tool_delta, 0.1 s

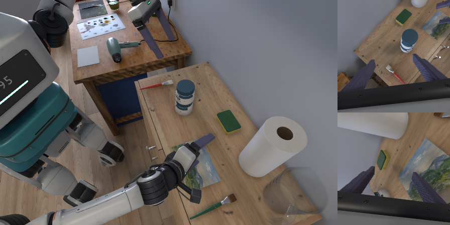R 104 591 247, 58 56 59, -39 83 -40, 108. L -21 422 593, 45 88 -17, -36 0 -93, 108. Camera 673, -2 83 56, 100 2 0

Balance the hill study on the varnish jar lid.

R503506506504501502500 L500500500
